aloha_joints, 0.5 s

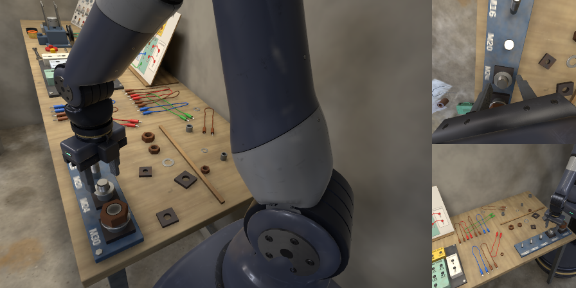R joints -19 34 104 0 41 -1, 421 129 80, 1 0 -100, 34 -94 0, 53. Torso joints 550. Base. Camera 14 225 483, 55 -59 -59, -65 -75 15
[-0.340, 0.591, 1.818, 0.003, 0.721, -0.009, 0.49, 0.550, 0.000, 0.000, 0.000]

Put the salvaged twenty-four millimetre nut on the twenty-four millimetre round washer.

[-0.128, 0.657, 1.651, -0.005, 0.825, -0.310, 0.46, 0.550, 0.000, 0.000, 0.000]
